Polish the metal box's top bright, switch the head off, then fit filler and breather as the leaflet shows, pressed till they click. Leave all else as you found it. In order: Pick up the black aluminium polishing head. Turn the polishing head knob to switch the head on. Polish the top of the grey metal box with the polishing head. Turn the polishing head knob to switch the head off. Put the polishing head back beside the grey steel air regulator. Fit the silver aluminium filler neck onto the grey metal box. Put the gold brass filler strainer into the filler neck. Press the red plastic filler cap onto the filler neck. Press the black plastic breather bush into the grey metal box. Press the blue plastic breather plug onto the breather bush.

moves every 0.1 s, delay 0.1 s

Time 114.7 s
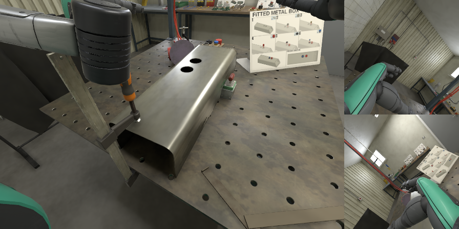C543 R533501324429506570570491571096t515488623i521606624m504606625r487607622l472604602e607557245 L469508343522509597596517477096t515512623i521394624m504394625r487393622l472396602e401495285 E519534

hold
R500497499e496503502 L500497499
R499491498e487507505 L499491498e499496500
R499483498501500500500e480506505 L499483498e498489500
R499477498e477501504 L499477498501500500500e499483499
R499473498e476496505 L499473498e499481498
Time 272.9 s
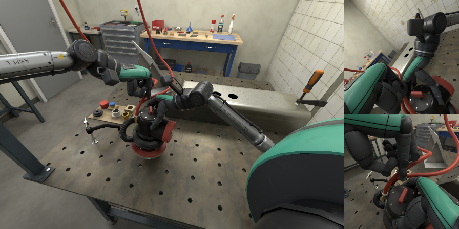C540 R481589350440577479469502595078t510505624i521596625m502598626r486596621l473588610e584587294 L481569355521596518426527438000t521456580i517454624m507456575r490460566l478462560e413519259 E468538

Li499497501
hold
Li499497501
hold
hold
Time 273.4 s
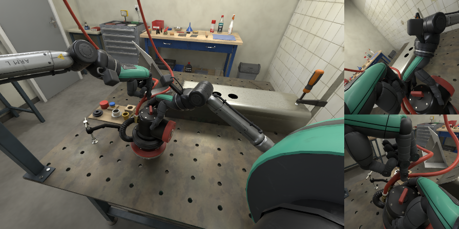C540 R481589350439577479469502595078t510505624i521596625m502598626r486596621l473588610e584587294 L481569355521596517426527438000t521456580i517452625m507456575r490460566l478462560e413519259 E468538

hold
hold
hold
hold
Li499500500
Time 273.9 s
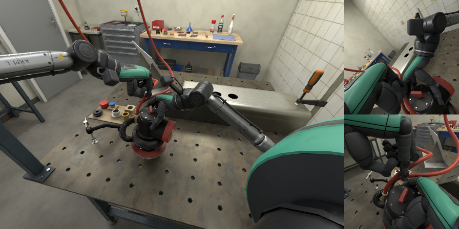C540 R481589350439577479469502595078t510505624i521596625m502598626r486596621l473588610e584587294 L481569355521596517426527438000t521456580i517451625m507456575r490460566l478462560e413519259 E468538

Li500501500
hold
L501499497
L505503493
L510509488
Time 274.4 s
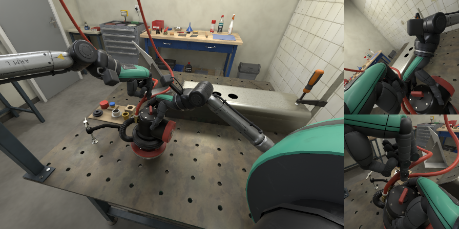C540 R481589350439577479469502595078t510505624i521596625m502598626r486596621l473588610e584587294 L481569355521596517426527438000t521456580i517452625m507456575r490460566l478462560e413519259 E468538

L513513485
L514514485
L509515489
L503515493
R501492500 L501514495
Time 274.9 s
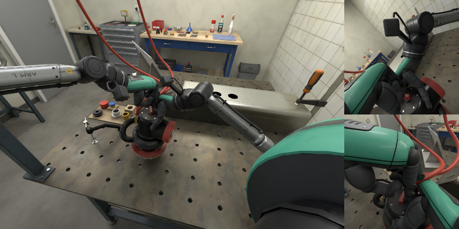C540 R481590350439577479469502595078t509505624i521595625m502598626r486596621l473588610e584587294 L486575350521596518427528438000t521456580i517452625m507456575r490460566l478462560e412518258 E468538

L500513496m499501499
L499511494
L497509490m499502498
L495507489
L493507490m500504496
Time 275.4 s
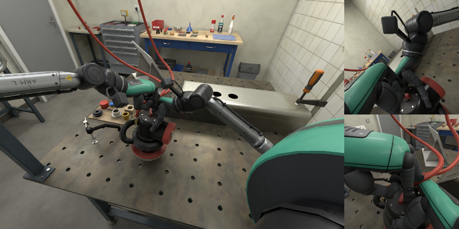C540 R480591349439576478469502595078t509505624i521595625m502598626r486596621l473588610e584588292 L485577349522596519427530438000t521456580i517452625m506454577r490460566l478462560e411519257 E468538

L491506492
L490506495m500505494
L492505496
hold
Lm500502497
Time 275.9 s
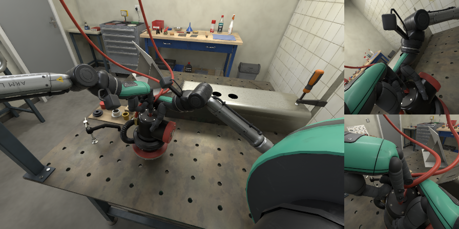C540 R480590349440577479469502595077t508505624i521595625m502598626r486597621l473588610e584587293 L481578347522596518427529438000t521456580i517449625m506457573r490460566l478462560e408519256 E468538

L499504497m500501498
L503500498m500501499
L509495499i501504499
L511484498i501504499m501500500
L509474497i501504499m500499502
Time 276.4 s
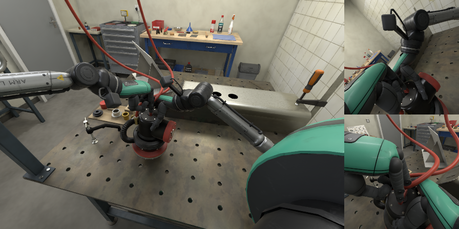C540 R481590350439577479469502595078t508504624i521595625m502598626r486597621l473588610e584587294 L482577347522596518427528438000t521456580i517450625m506459572r490460566l478462560e409518256 E468538

L506477497i500501500m500498503
Li499499500m500498502
hold
hold
Li500498501
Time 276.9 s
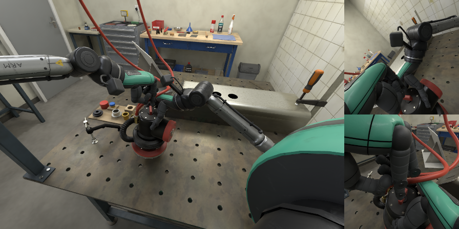C540 R481589350439577479469502595077t509504624i521595625m502598626r486596621l473588610e584587294 L485570347521596518426527438000t521456580i518454624m506457574r490460566l478462560e411514256 E468538

Li500498501
hold
hold
hold
hold
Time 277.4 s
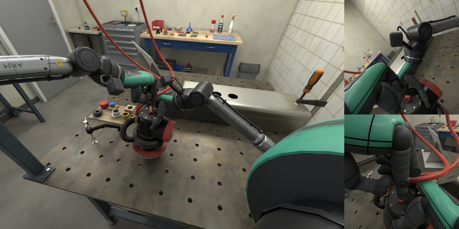C540 R481589350439577479469502595077t509504624i521595625m502598626r486596621l473588610e584587294 L485570347521596518426527438000t521456580i518453624m506457574r490460566l478462560e411514256 E468538

hold
hold
hold
hold
hold
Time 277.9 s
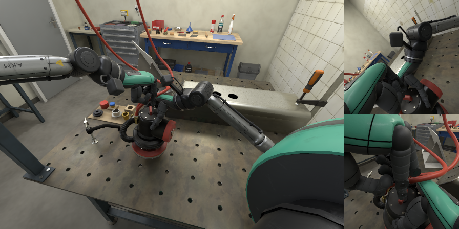C540 R481589350439577479469502595077t509504624i521595625m502598626r486596621l473588610e584587294 L485570347521596518426527438000t521456580i518452624m506457574r490460566l478462560e411514256 E468538

hold
hold
hold
hold
hold
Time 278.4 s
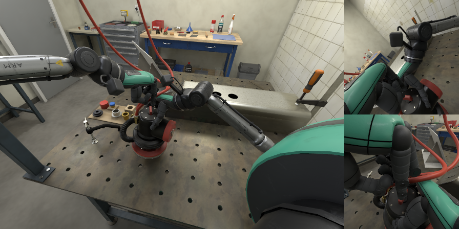C540 R481589350439577479469502595077t509504624i521595625m502598626r486596621l473588610e584587294 L485570347521596518426528438000t521456580i518452624m506457574r490460566l478462560e411514256 E468538

hold
hold
hold
hold
hold
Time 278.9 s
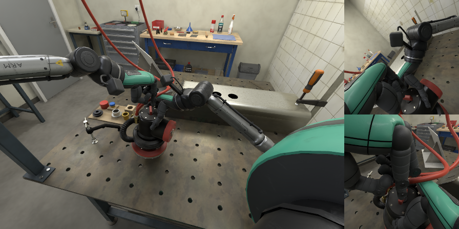C540 R481589350439577479469502595077t509504624i521595625m502598626r486596621l473588610e584587294 L485570347521596518426528438000t521456580i518452624m506457574r490460566l478462560e411514256 E468538

hold
hold
hold
hold
hold
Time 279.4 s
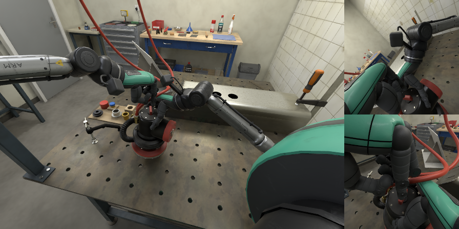C540 R481589350439577479469502595077t509504624i521595625m502598626r486596621l473588610e584587294 L485570347521596518426528438000t521456580i518452624m506457574r490460566l478462560e411514256 E468538

hold
hold
hold
hold
hold
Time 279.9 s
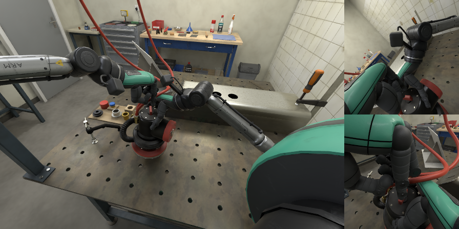C540 R481589350439577479469502595077t509504624i521595625m502598626r486596621l473588610e584587294 L485570347521596518426528438000t521456580i518452624m506457574r490460566l478462560e411514256 E468538

hold
hold
L501500499
L503510502
L505521505
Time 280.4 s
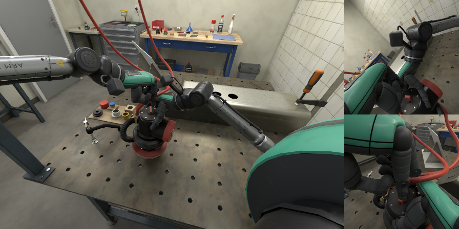C540 R481589350439577479469502595077t509504624i521595625m502598626r486596621l473588610e584587294 L485570348521596518426528438000t521456580i518453624m506457574r490460566l478462560e411514256 E468538

L503524504
L500521501
L498517499m500500501
L497514497
L495511496
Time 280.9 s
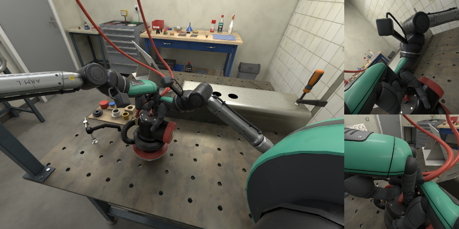C540 R481591350439576476469505595077t509504624i521595625m502598626r486597621l473588610e584587293 L486578350522596519427529439000t521456580i518452624m506456575r490460566l478462560e412519258 E468538

L492510496e497507500
L490509497e496507499
L488508497m501502497e496506499
L488507497
L489507497m501504495
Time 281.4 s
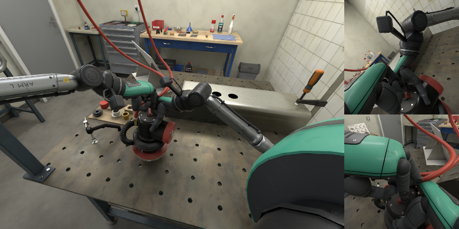C540 R480591349440576476468505595077t509504624i521595625m502598626r486597621l473588610e583587294 L483578349522596520426530440000t521456580i518452624m506454578r490460566l478462560e410521257 E468538

L491506497
Lm501505494
L495507498m501505493
L497506498i499500500m502505493
L502504496m502505494
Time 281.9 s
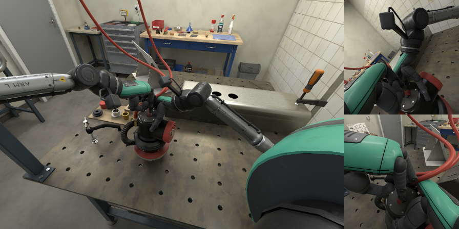C540 R480591349441577477468504595077t509504624i522595625m502598626r486597621l473588610e583587294 L482578349522596519426529439000t521456580i518452625m506455575r490460566l478462560e409521257 E468538

L507500495m501504495
L507487494
L505475494
L502478495m500502497
Lm499499502
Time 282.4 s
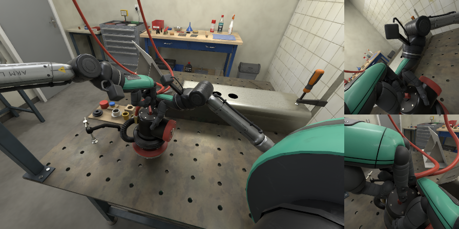C540 R481589350439576479469502595077t509504624i521595625m502598626r486596621l473588610e584587294 L484572348521596518426528438000t521456580i517452625m507459570r490460566l478462560e410517256 E468538

Lm499497504
hold
L501498498
hold
hold
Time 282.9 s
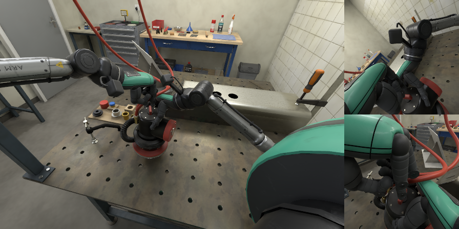C540 R481589350439577479469502595077t509504624i521595625m502598626r486596621l473588610e584587294 L485571347521596517426527438000t521456580i517452625m506457574r490460566l478462560e410515256 E468538

hold
hold
hold
hold
hold
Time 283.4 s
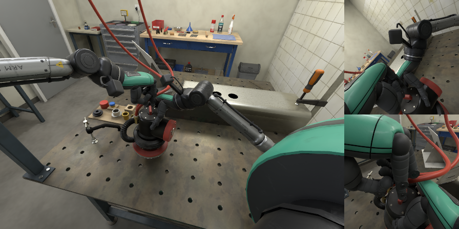C540 R481589350439577479469502595077t509504624i521595625m502598626r486597621l473588610e584587294 L485570347521596518426527438000t521456580i517452625m506457574r490460566l478462560e411515256 E468538

hold
hold
hold
hold
hold
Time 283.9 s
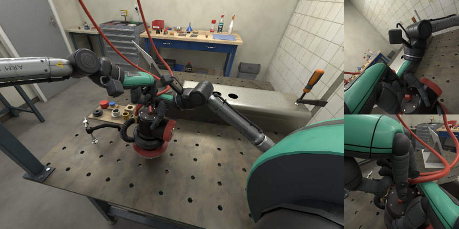C540 R481589350439577479469502595077t509504624i521595625m502598626r486597621l473588610e584587294 L485570348521596518426527438000t521456580i517452625m506457574r490460566l478462560e410515256 E468538

hold
hold
hold
hold
hold
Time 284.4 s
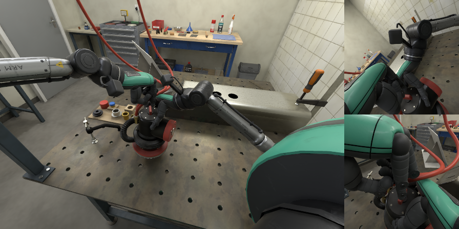C540 R481589350439577479469502595077t509504624i521595625m502598626r486597621l473588610e584587294 L485570348521596518426527438000t521456580i517452625m506457574r490460566l478462560e410515256 E468538

hold
hold
hold
hold
hold
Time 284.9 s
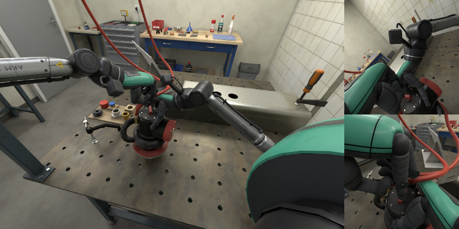C540 R481589350439577479469502595077t509504624i521595625m502598626r486597621l473588610e584587294 L485570348521596518426527438000t521456580i517452625m506457574r490460566l478462560e410515256 E468538

hold
hold
hold
hold
hold
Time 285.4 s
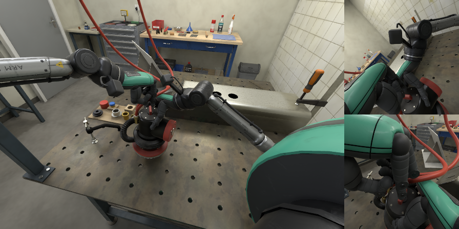C540 R481589350439577479469502595077t509504624i521595625m502598626r486597621l473588610e584587294 L485570348521596518426527438000t521456580i517452625m506457574r490460566l478462560e410515256 E468538

hold
hold
hold
L504508501
L508518504
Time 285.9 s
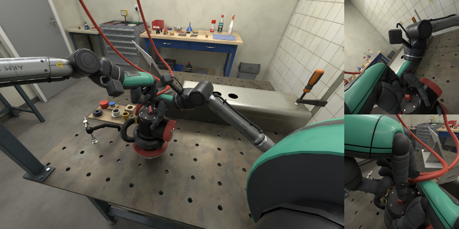C540 R481589350439577479469502595077t509504624i521595625m502598626r486597621l473588610e584587294 L485571348521596518426528438000t521456580i517452625m506457574r490460566l478462560e410515256 E468538

L506521504
L501518501
L499516499m500499501
L497513497
L495510495
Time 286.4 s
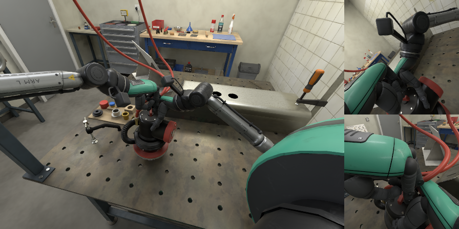C540 R481591350439576476469504595077t508504624i521595625m502598626r486597621l473588610e584587293 L487578350522596519427529439000t521456580i517452625m506456574r490460566l478462560e412519258 E468538

L494508493
L492508492
L492508492m501502498
L491507492
L491507492m501504495
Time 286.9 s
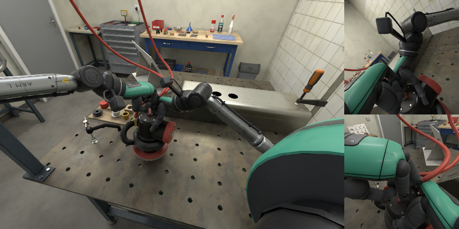C540 R480591349440576477468504595077t509504624i521595625m502598626r486597621l473588610e583587293 L484578348522595520426530439000t521456580i517452625m506453578r490460566l478462560e410519257 E468538

L492507493m501505495
L493506493m501506494
Li500501500m501506494
Lm501504494
Li501503499
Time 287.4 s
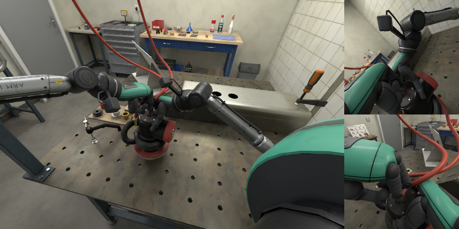C540 R480590349440577478469503595077t508504624i521595625m502598626r486597621l473588610e584587294 L482578346522596519426529439000t521456580i517449625m507458574r490460566l478462560e408519255 E468538

Li501504499
Lm500501499
hold
Li500505498
Lm499500500
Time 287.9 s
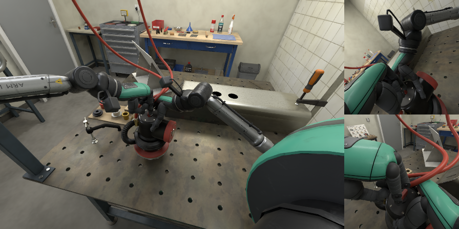C540 R480590349440577478469502595077t507504623i521595625m502598626r486597621l473588610e584587294 L482578346522596518426529439000t521456580i517450625m507458572r490460566l478462560e408519255 E468538

hold
Li501505498m500499500
Li501505499m500499500
Lm500499501
Li500503499
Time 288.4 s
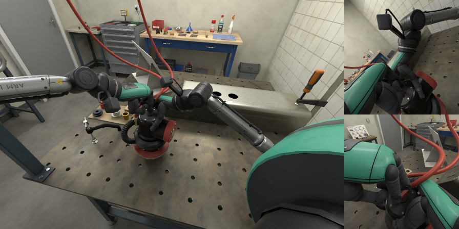C540 R480590350439577479469502595077t508504624i521595625m502598626r486597621l473588610e584587293 L482579346522596518426528438000t521456580i518455623m506456574r490460566l478462560e408519255 E468538

hold
Lm501501499
Li500499500
Lm501502498
hold
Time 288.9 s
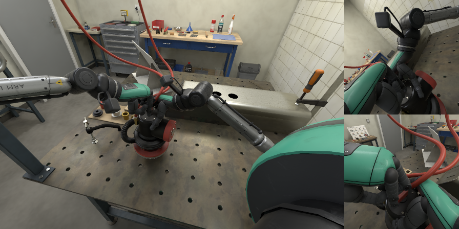C540 R480589350439576478469502595077t509504624i521595625m502598626r486597621l473588610e584587294 L482579346522596518426528439000t521456580i518456623m506455575r490460566l478462560e408519255 E468538

Li499495502
hold
Li500498501
Li499497501m500502497
Li499497501
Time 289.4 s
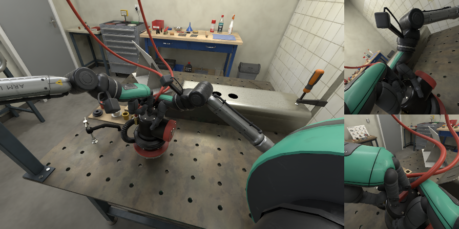C540 R481589350439577478469502595077t509504624i521595625m502598626r486597621l473588610e584587294 L482579346522596518426528439000t521456580i518454624m507456575r490460566l478462560e408519255 E468538

Li499496501m500503497
hold
Li499496501m500502498
hold
hold
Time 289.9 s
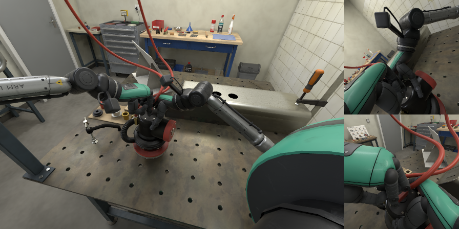C540 R480589350439577478469502595077t509505624i521595625m502598626r486597621l473588610e584587294 L482579346522596518426528439000t521456580i518454624m506457574r490460566l478462560e408519255 E468538

Li499495502
hold
Li499494502
hold
Lm500501498
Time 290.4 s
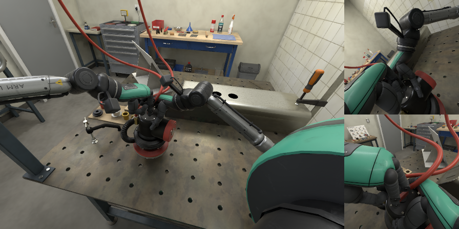C540 R481589350439577479469502595077t509505624i521595625m502598626r486597621l473588610e584587294 L482579346522596518426528439000t521456580i517453624m506457574r490460566l478462560e408519255 E468538

Li499494502
hold
hold
hold
Lm500501499
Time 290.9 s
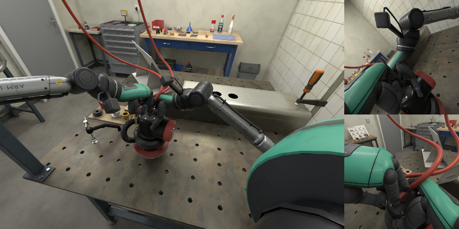C540 R481589350439577478469502595077t509505624i521595625m502598626r486597621l473588610e584587294 L482579346522596518426528438000t521456580i517452624m506457574r490460566l478462560e408519255 E468538

hold
hold
L500494498507499500500
L502487499514498498500
L504487499517498497500
L507492500518499497500i499496501
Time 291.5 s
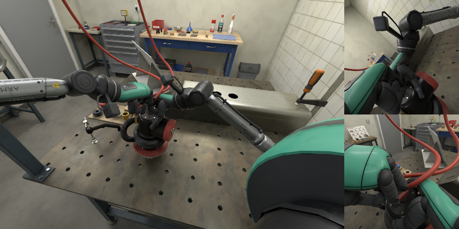C540 R481589350439576479469502595077t509505624i521595625m502598626r486597621l473588610e584587294 L482577346523594527428535441000t521456580i517451625m506458573r490460566l478462560e406517253 E468538

L509497501518499497500i500502499m500499501
L509501501517499497500i501504499
L506508501511499498500m500499501
L502514500
L500513499
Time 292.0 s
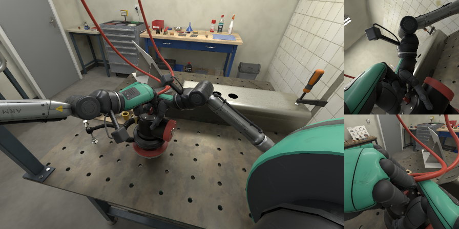C540 R481589350439577479469502595077t509504624i521595625m502598626r486597621l473588610e584587294 L486576348526581553431554452000t521456580i517452625m506457574r490460566l478462560e406516253 E468538

L499510498
hold
L499502498i500501500r500501499
Lr500501498
hold
